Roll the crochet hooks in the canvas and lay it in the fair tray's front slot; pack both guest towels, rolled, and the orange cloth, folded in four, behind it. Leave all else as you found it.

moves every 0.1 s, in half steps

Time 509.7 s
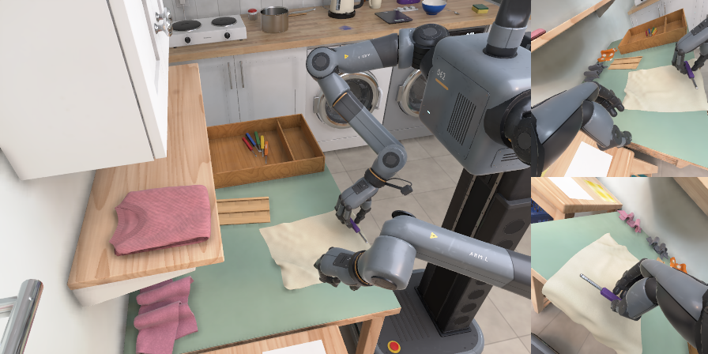C539 R555704444500600501405501470010t517534623i525561624m506561625r486559621e537615521 L534678377511599513578500437040t517481623i526425625m506425625r487460567e633629333

R500512500
R500512500
R500510500
R500510500
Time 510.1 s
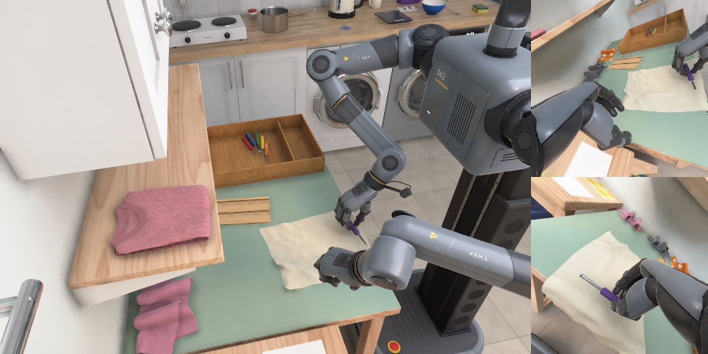C539 R555706444500600501405501470010t517534623i525561624m506561625r486559621e537617521 L534678377511599513578500437040t517481623i526425625m506425625r487460567e633629333

R500512500
R500512502
R500510502
R500510500e499502494
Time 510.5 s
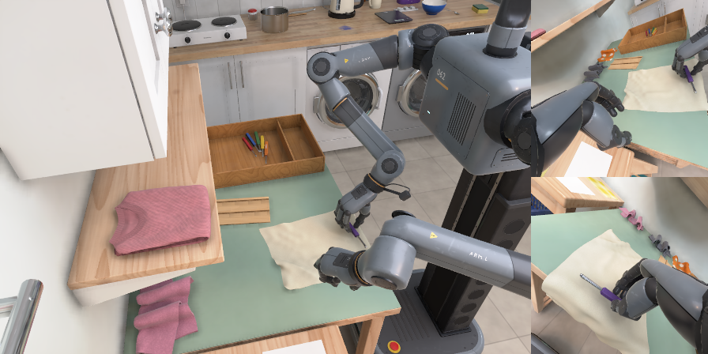C539 R555709444501600501405501470010t517534623i525561624m506561625r486559621e537618520 L534678377511599513578500437040t517481623i526425625m506425625r487460567e633629333

R500510500e499502492
R500510500
R500512500
R500512500498500502500
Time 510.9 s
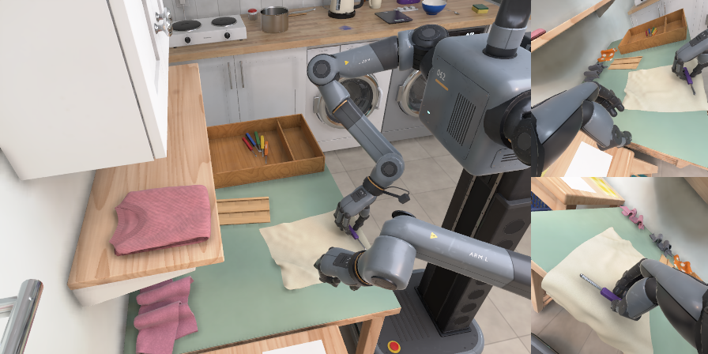C539 R555711444500600501405500470010t517534623i525561624m506561625r486559621e537619519 L534678377511599513578500437040t517481623i526425625m506425625r487460567e633629333

R500510500
R500510500500500500500
hold
hold
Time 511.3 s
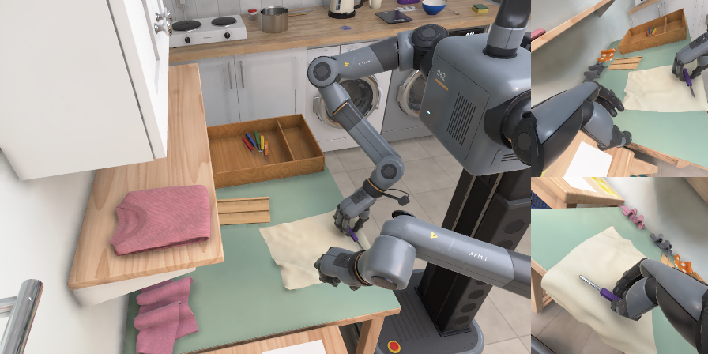C539 R555713444500600500405500470010t517534623i525561624m506561625r486559621e538621519 L534678377511599513578500437040t517481623i526425625m506425625r487460567e633629333

Rt501504499i500497499
Rt500502500i500498500m500499500
Rt499500500i500501500m500501500
Rt500499500r500501500
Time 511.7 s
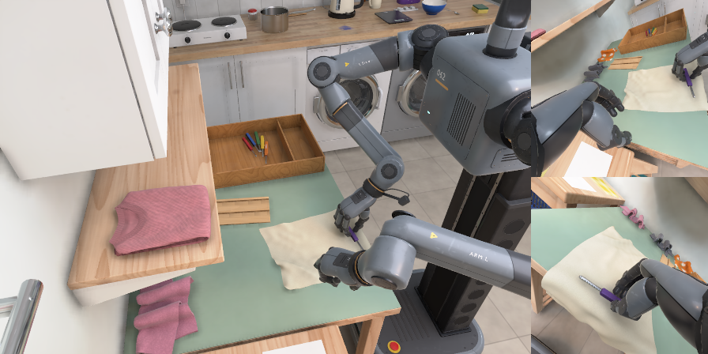C539 R555713444500600500405500470012t517533623i525561625m506562625r486558621e538621519 L534678377511599513578500437040t517481623i526425625m506425625r487460567e633629333

Rt500499500i500502500m500502500r500503500
Rt500498500i500502500m500503500r500504500
Rt500497500i500504500m500504500r500504500
Rt500495500i500504500m500504500r499506500
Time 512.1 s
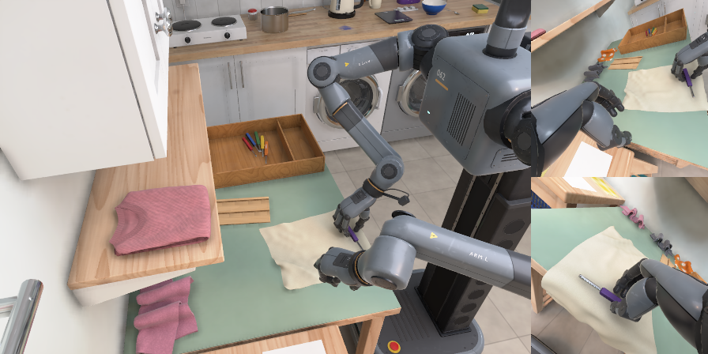C539 R555713444500600500405500470018t517531623i525565625m506566625r486563621e538621519 L534678377511599513578500437040t517481623i526425625m506425625r487460567e633629333

Rt500495500
Ri500502500r500504500
hold
hold
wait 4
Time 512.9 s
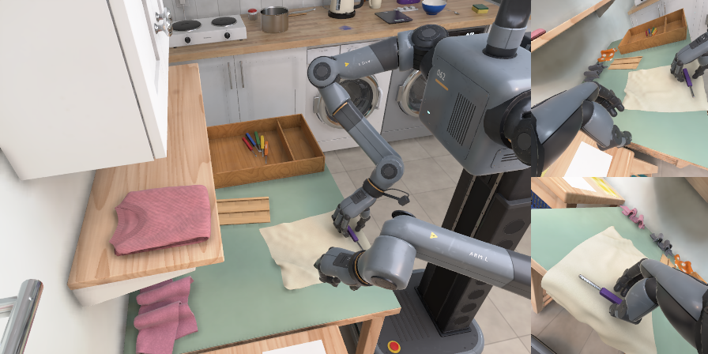C539 R555713444500600500405500470024t517527623i525567625m506567625r486568621e538621519 L534678377511599513578500437040t517481623i526425625m506425625r487460567e633629333

R500492500
R500480500
R500470500e494478505
R498462502e494472505
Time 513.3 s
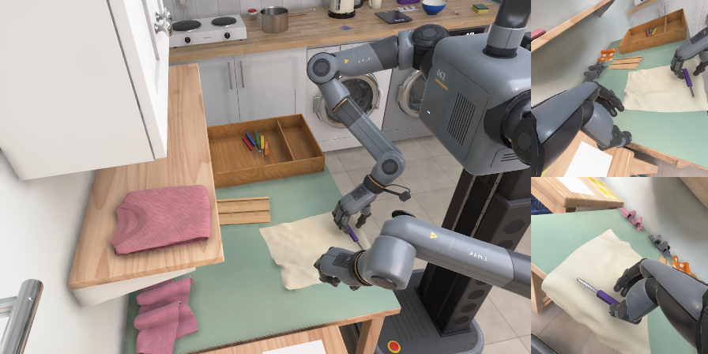C539 R555708444500600500405500470024t517527623i525567625m506567625r486568621e537619520 L534678377511599513578500437040t517481623i526425625m506425625r487460567e633629333

R495456507e495468513
R490454517
R477460535
R465470554
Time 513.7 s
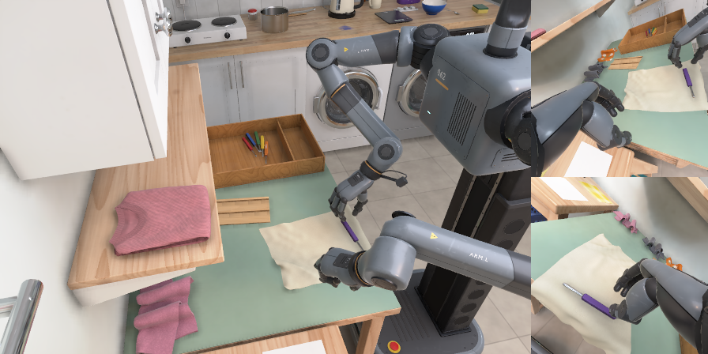C539 R551699450500600500405500470024t517527623i525567625m506567625r486568621e537610526 L534678376511599513578500437040t517481623i526425625m506425625r487460567e633629333

R458476565e518444573
R457478569e524444574
R457478569e537454585
R457478569t500499500e554470593
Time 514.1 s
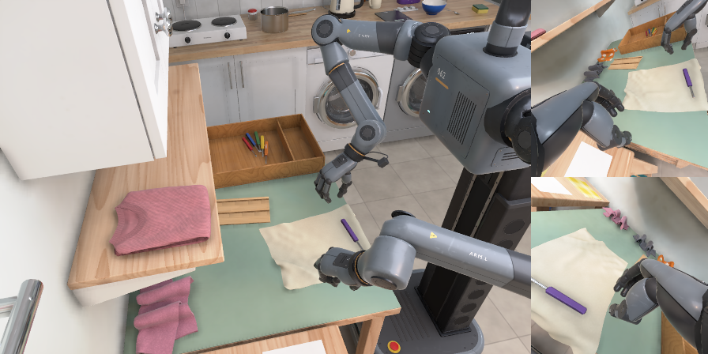C539 R542694465500600500405500470024t517527623i525567625m506567625r486568621e543599544 L534678376511599513578500437040t517481623i526425625m506425625r487460567e633629333

R457480571e564476592
R457480571e571480585
R455478569
R457480569
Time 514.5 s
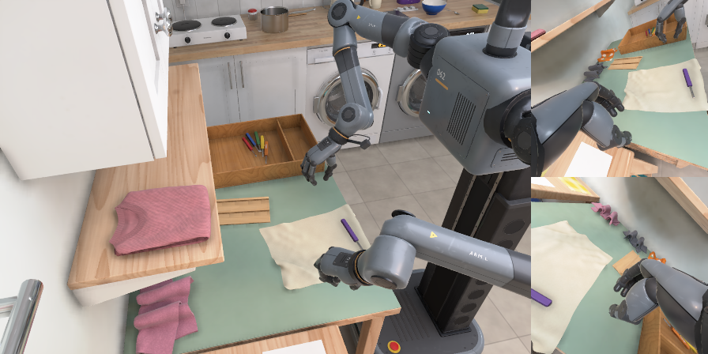C539 R532689480500600500405500470025t517526623i525567625m506567625r486568621e558593562 L534678377511599513578500437040t517481623i526425625m506425625r487460567e633629333

R455480567
R452484565
R449490566502500502500
R446494564502498502500
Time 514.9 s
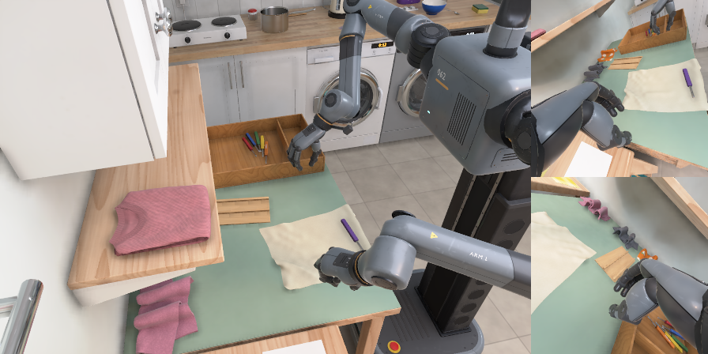C539 R522686494499600500405500469025t517526623i525567625m506567625r486568621e571587571 L534678377511599513578500437040t517481623i526425625m506425625r487460567e633629333

R442498562500498500500
R442498560500498500500
R442498560500496500500
R442500560
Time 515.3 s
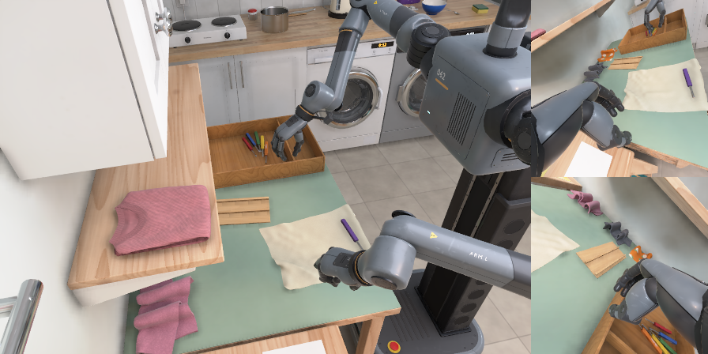C539 R509686508500600500406500467025t517526623i525567625m506567625r486568621e576585573 L534678377511599513578500437040t517481623i526425625m506425625r487460567e633629333

R444500560500498500500e511506505
R442500562500498500500e504504504
R442500562500496500500e494496497
R442498558
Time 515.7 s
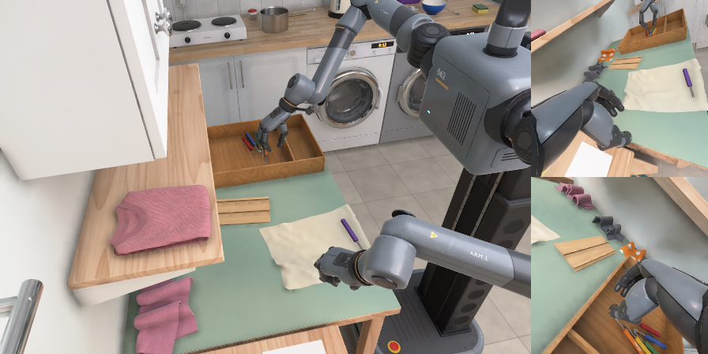C539 R498686520500600500406500465025t517526623i525567625m506567625r486568621e577585574 L534678377511599513578500437040t517481623i526425625m506425625r487460567e633629333

R444498558500498500500
R444498560500498500500e483496490
R442500560e476498486
R446500558502498500500e470492481
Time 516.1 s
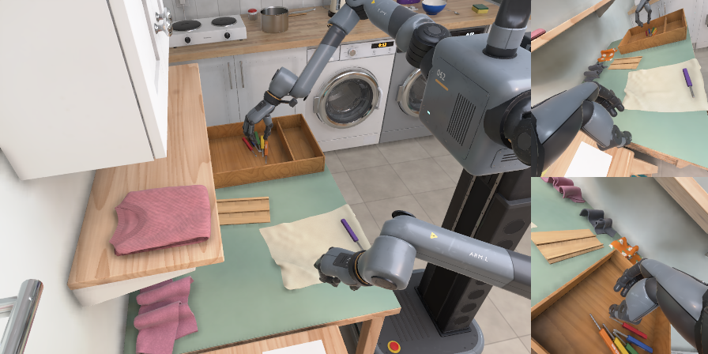C539 R485686533500600499407500463025t517526623i525567625m506567625r486568621e572584571 L534678377511599513578500437040t517481623i526425625m506425625r487460567e633629333

R455498547502496500500e467486477
R465500534500496500500e462474468
R467498534502500502500e467482471
R464496538e490516497
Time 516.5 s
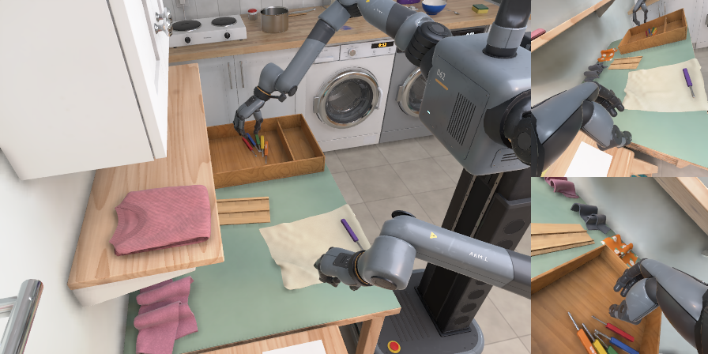C539 R475686543499600500408500462025t517526623i525567625m506567625r486568621e565580565 L534678376511599513578500437040t517481623i526425625m506425625r487460567e633629333

R463506546502498500500e497544510
R461518554500496498500e490554505
R469536545e481554496
R479552534e481552492
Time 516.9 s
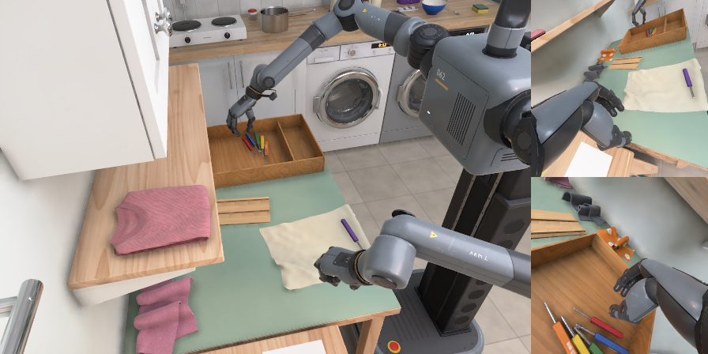C539 R468692553501600500408501460025t517526623i525567625m506568625r486568621e562591566 L534678377511599513578499437040t517481623i526425625m506425625r487460567e633629333

R489558525e485550492
R494556521500500502500e487550493
R498550518e491542493
R500542516
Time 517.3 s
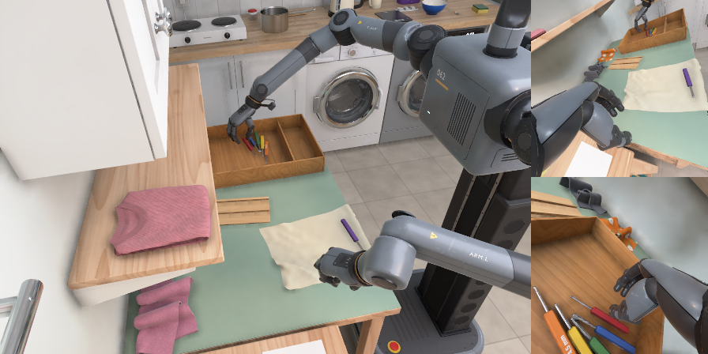C539 R467704557500600500408500460025t517526623i525567625m506568625r486568621e559602564 L534678377511599513578500437040t517481623i526425625m506425625r487460567e633629333

R497530510
R499520506
R500510502
R500502502
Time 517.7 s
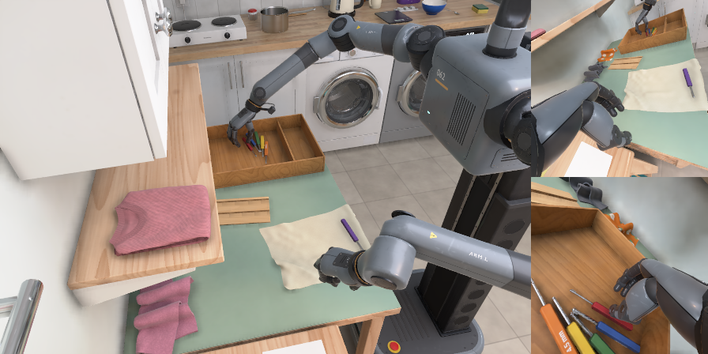C539 R466707559500600500408500460025t517526623i525567625m506568625r486568621e559607563 L534678377511599513578500437040t517481623i526425625m506425625r487460567e633629333

hold
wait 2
R500502500
R500504500
R500508500
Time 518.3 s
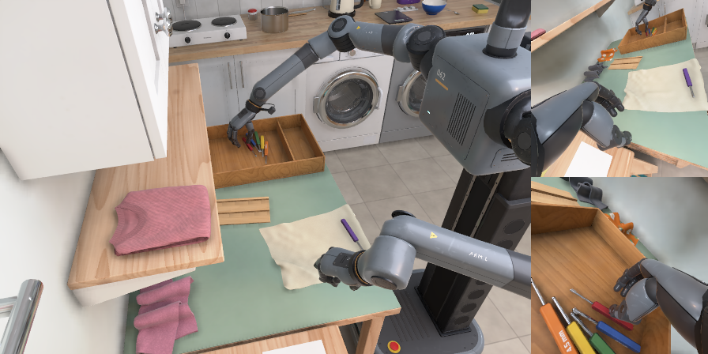C539 R466708559500600500408500460025t517526623i525567625m506568625r486568621e558607563 L534678377511599513578500437040t517481623i526425625m506425625r487460567e633629333

R500510500
R500508500
R500500500
hold
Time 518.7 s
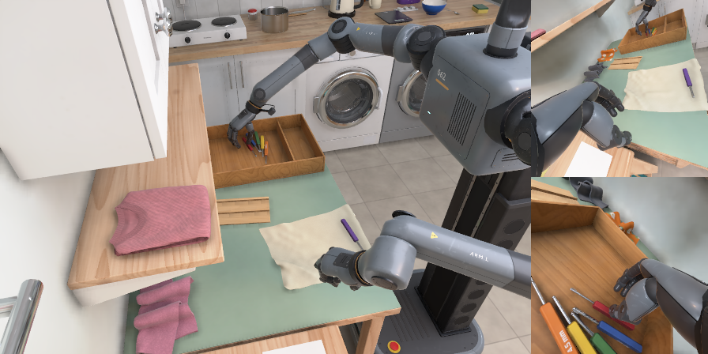C539 R466709559500600500408500460025t517526623i525567625m506568625r486568621e558608563 L534678377511599513578500437040t517481623i526425625m506425625r487460567e633629333

hold
hold
R502500500
hold
hold
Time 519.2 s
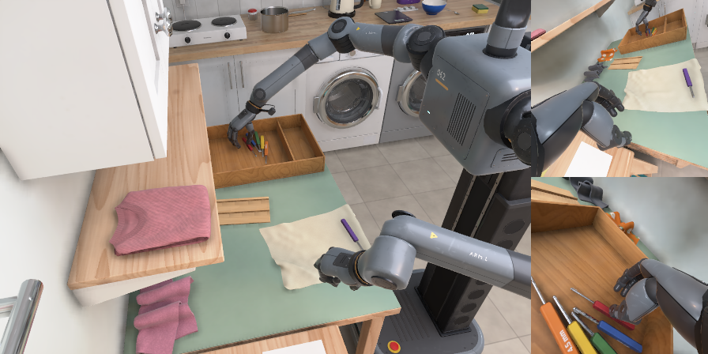C539 R466709559500600500408500460025t517526623i525567625m506568625r486568621e558608563 L534678377511599513578500437040t517481623i526425625m506425625r487460567e633629333

hold
R500502500
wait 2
R498502498t500500501
R494502497
R490502497
R487504495
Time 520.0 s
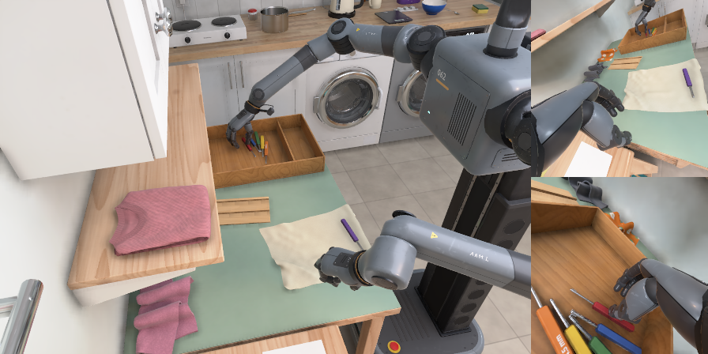C539 R465709558500600500408500460026t517524624i525567625m506568625r486568621e558609562 L534678377511599513578500437040t517481623i526425625m506425625r487460567e633629333

R487504493
R487502493t501502499
R487502495
R490502497t501502499
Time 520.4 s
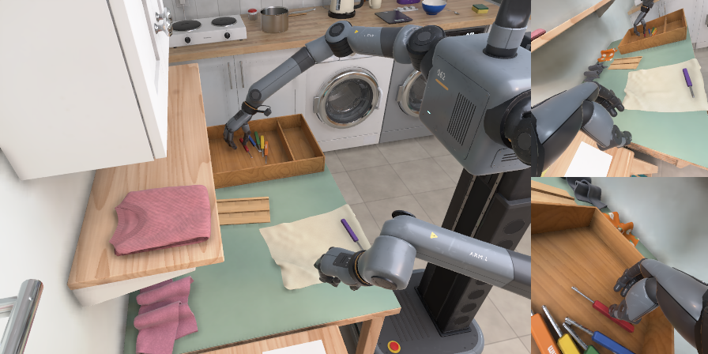C539 R462709557500600500408500460025t517525624i525567625m506568625r486568621e556610560 L534678377511599513578500437040t517481623i526425625m506425625r487460567e633629333

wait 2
Rt500501500
hold
R500500500
R500498500t499501500
R500496500
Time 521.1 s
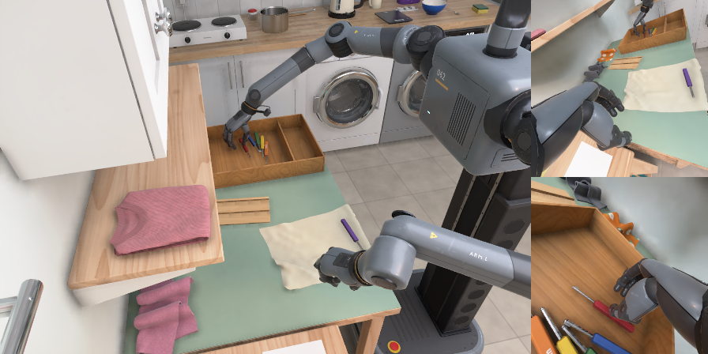C539 R462709557500600500408500460024t517527623i525567625m506568625r486568621e556610560 L534678377511599513578500437040t517481623i526425625m506425625r487460567e633629333

R500494500t500499500
R500492498t500499500
R502494500
R506498503
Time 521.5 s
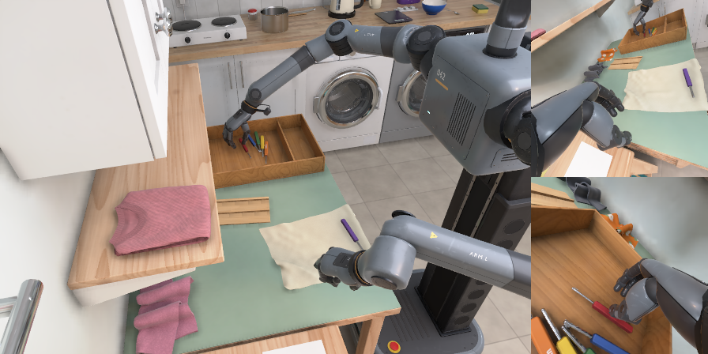C539 R462707557500600500408500460025t517526623i525567625m506568625r486568621e556609561 L534678377511599513578500437040t517481623i526425625m506425625r487460567e633629333

R513500507500500498500
R519500510
R519500508
R515498507
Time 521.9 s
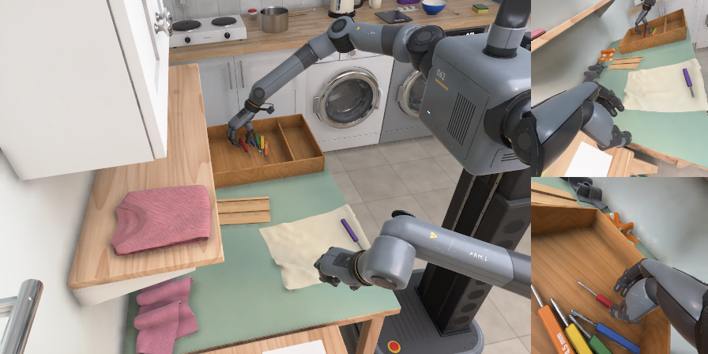C539 R466707559501600500408500460025t517526623i525567625m506568625r486568621e558608563 L534678377511599513578500437040t517481623i526425625m506425625r487460567e633629333

R508498503
R504500502
hold
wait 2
R500502500
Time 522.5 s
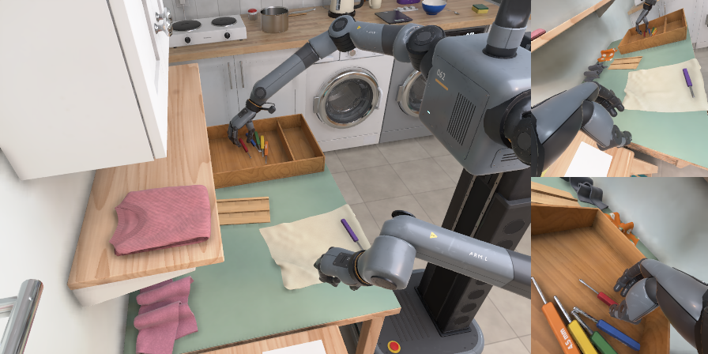C539 R467707559501600500408501460025t517526623i525567625m506568625r486568621e559607564 L534678377511599513578500437040t517481623i526425625m506425625r487460567e633629333

R500506500
R502508500500502502500
R502510502
R502510502500502500500
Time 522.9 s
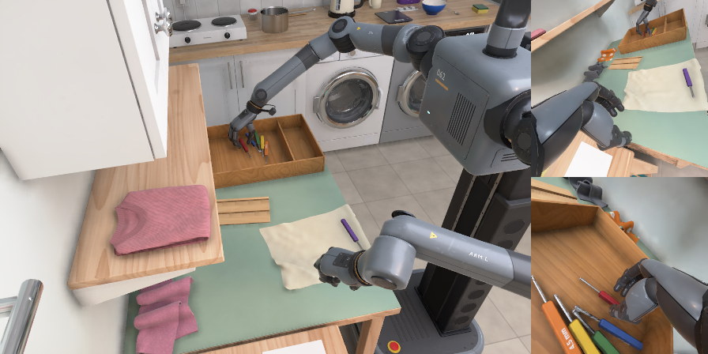C539 R467709559500600500408500461025t517526623i525567625m506568625r486568621e559608564 L534678377511599513578500437040t517481623i526425625m506425625r487460567e633629333

R502512502500504500500
R500510500
R500508500500502500500
R500506500
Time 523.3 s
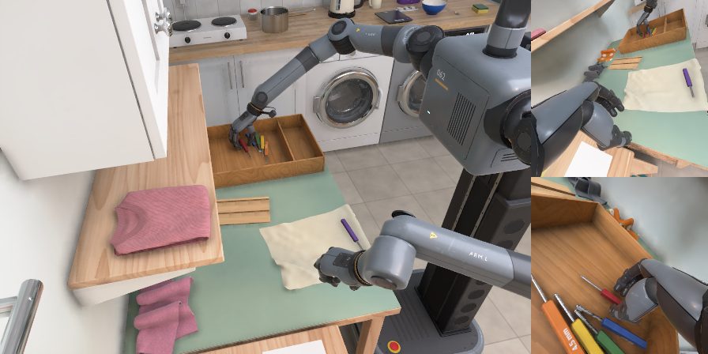C539 R467711559500600500407500463025t517526623i525567625m506568625r486568621e559609563 L534678377511599513578500437040t517481623i526425625m506425625r487460567e633629333

hold
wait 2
Rt500501500i500499500m500499500r500498500
Rt501505499i500497499m500498499
Rt500501500i500499500m500499500
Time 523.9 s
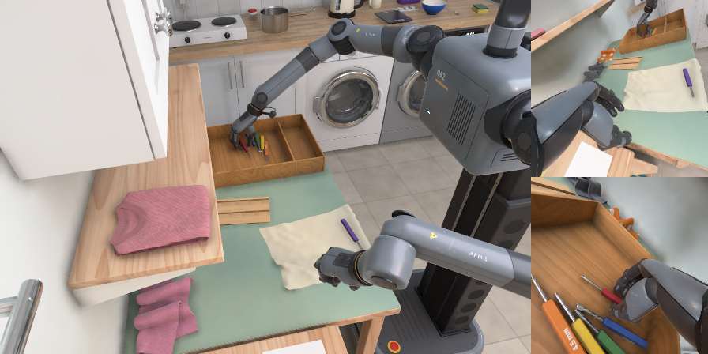C539 R467712559500600500407500463022t517527623i525566624m506567625r486566621e559609563 L534678377511599513578500437040t517481623i526425625m506425625r487460567e633629333

Rt500504500i500498500m500498500
Rt500500501i500500501r500499500
Rm500499500r500497500
Rt500504499i500497499m500498499
Rt500502500i500498500m500499500
Rt500505499i500497499m500498500r500497500
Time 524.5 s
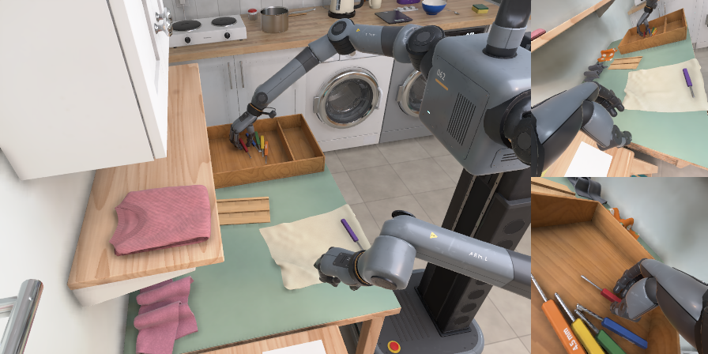C539 R467712559500600500407500463016t517531623i525564624m506564624r486563621e559609563 L534678377511599513578500437040t517481623i526425625m506425625r487460567e633629333

Rt500502500i500497500m500497500
Rt500503500i500499500m500499500
Rt500500501m500498500
Rt500501500m500499500
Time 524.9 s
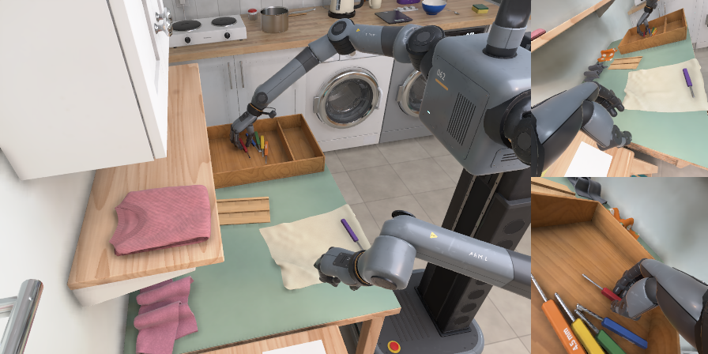C539 R467712559500600500407500463012t517534624i525562624m506562624r486561621e559609563 L534678377511599513578500437040t517481623i526425625m506425625r487460567e633629333

Rt500505498i500497499m500498499
Rt501508497i500494499m500497499
Rr500495500
hold
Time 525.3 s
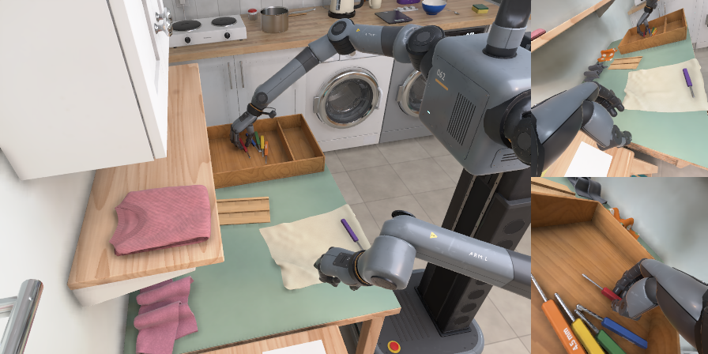C539 R467712559500600500407500463008t517536623i525560625m506560624r486560621e559609563 L534678377511599513578500437040t517481623i526425625m506425625r487460567e633629333

hold
Rt500507498r500499500
hold
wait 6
R500490500
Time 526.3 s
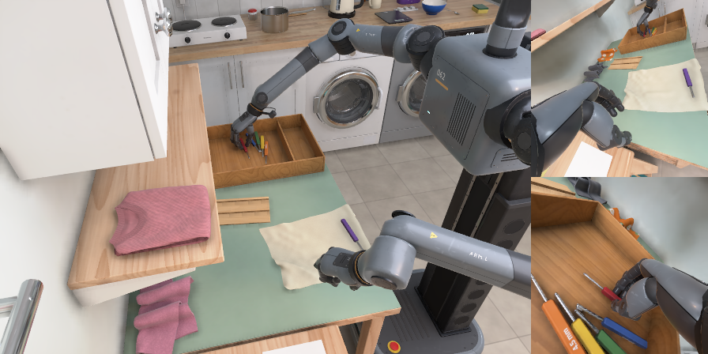C539 R467712559500600500407500463008t517535623i525560625m506560624r486558621e559609563 L534678377511599513578500437040t517481623i526425625m506425625r487460567e633629333

R500480500
R500468500
R502458498
R504446498e509456511
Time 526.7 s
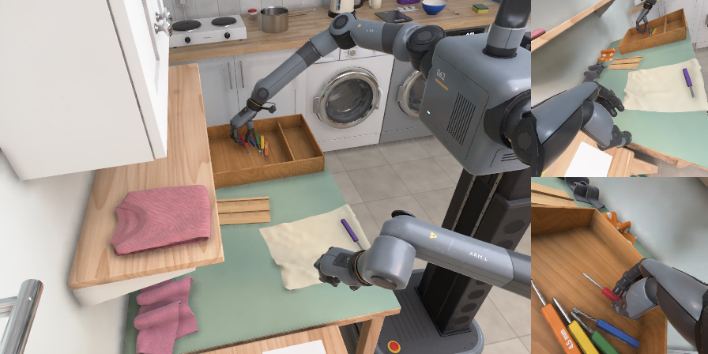C539 R467705559500600500407500463008t517535623i525560625m506560624r486558621e560604565 L534678377511599513578499437040t517481623i526425625m506425625r487460567e633629333

R508438495e513446511
R511430491e520444514
R518430484e526444515
R529444471e530444513
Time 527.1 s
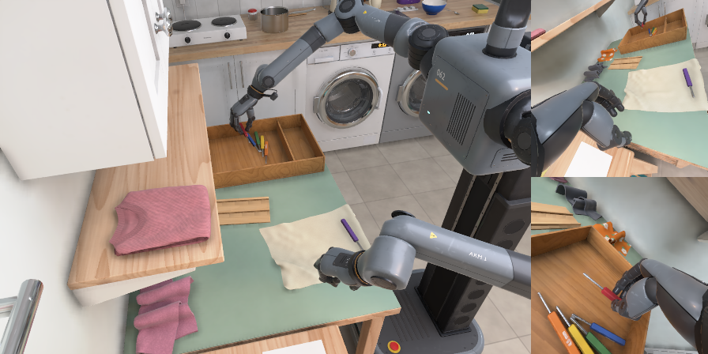C539 R470691557500600500407500463008t517535623i525560625m506560624r486558621e564592568 L534678377511599513578499437040t517481623i526425625m506425625r487460567e633629333

R538464460e527452509
R541484453e521460504
R541496453e523476508
R543502449e532498519
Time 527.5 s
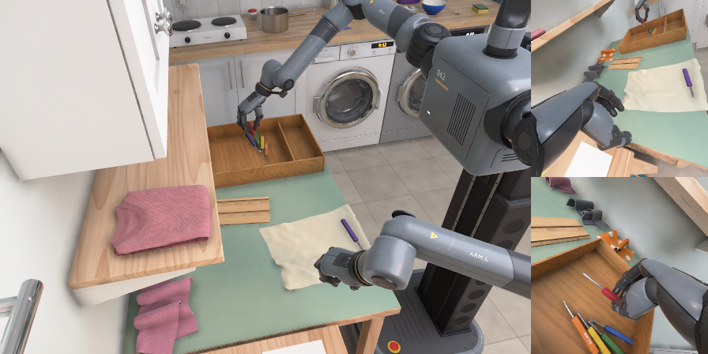C539 R478686548500600500407500463008t517535623i525560625m506560624r486558621e570583569 L534678377511599513578500437040t517481623i526425625m506425625r487460567e633629333

R550504442t501506499m500499500r500498499e543522530
R556500438e545520527
R558498438
R555498434t500508498i500495498m500498499
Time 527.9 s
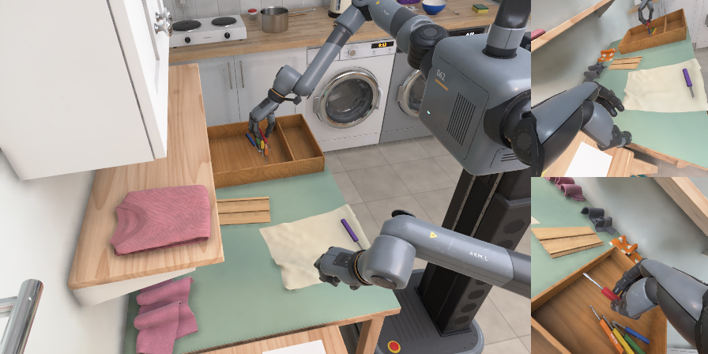C539 R490686535500600500407500463008t517535623i525560625m506560624r486557621e579587575 L534678377511599513578499437040t517481623i526425625m506425625r487460567e633629333

R555502434
R555502434
R556500436498502500500
R556500438
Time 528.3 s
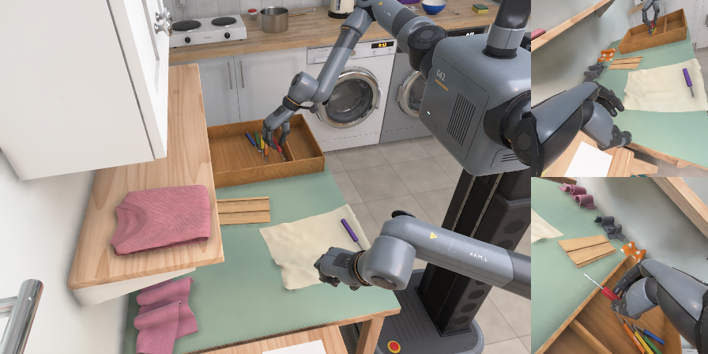C539 R502686520499600500407499464008t517535623i525560624m506559624r486557621e583588576 L534678377511599513578499437040t517481623i526425625m506425625r487460567e633629333

R556502436
R555502434
R555502434500500498500
R556500436
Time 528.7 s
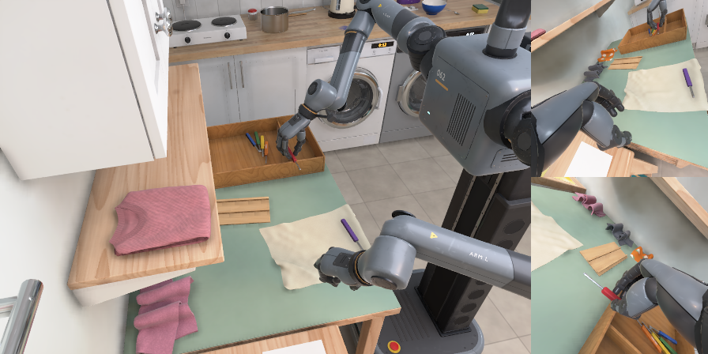C539 R515686506500600500407500464008t517535623i525560624m506559624r486557621e582590577 L534678377511599513578500437040t517481623i526425625m506425625r487460567e633629333

R556502436e477514492
R551508432e465522488
R543516429500502500500e452536483
R537524428e443546476
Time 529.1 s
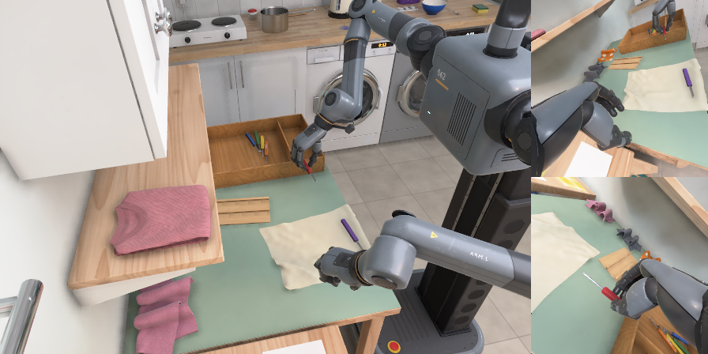C539 R526688491500600500406500465008t517535623i525560624m506559624r486557621e575595574 L534678377511599513578500437040t517481623i526425625m506425625r487460567e633629333

R535526426
R533528426500502500500
R533528426
R533528426500502500500
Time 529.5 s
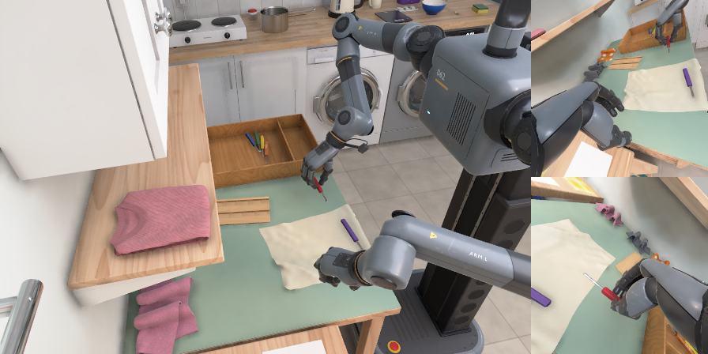C539 R533694475500600500406500466008t517535623i525560624m506559624r486557621e562608566 L534678377511599513578499437040t517481623i526425625m506425625r487460567e633629333

R532530424e447564437
R532528424500502500500e451558433
R533528426e461558430
R531528428498502500500e471558431
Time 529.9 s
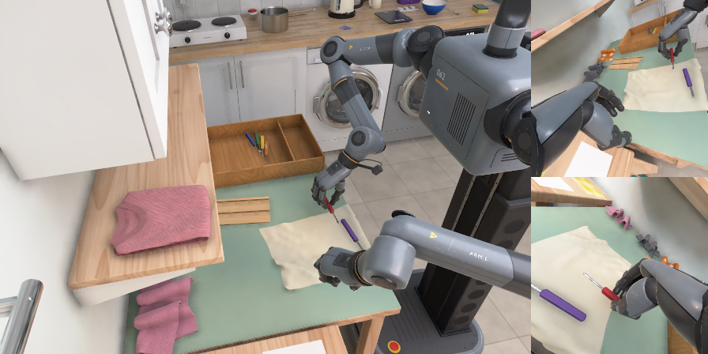C539 R540700459500600500405500467008t517535623i525560624m506559624r486557621e551622551 L534678377511599513578499437040t517481623i526425625m506425625r487460567e633629333

R527524435498502500500e477550434
R524520445500502500500
R522516456
R518514464
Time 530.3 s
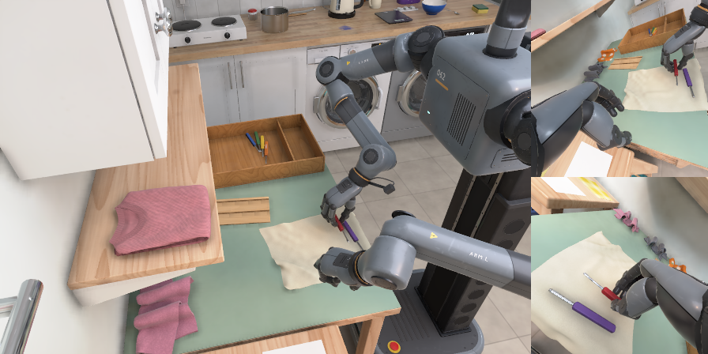C539 R545705446500600500405500469008t517535623i525560624m506559624r486557621e548632538 L534678377511599513578499437040t517481623i526425625m506425625r487460567e633629333

R511510473
R508508481
hold
hold
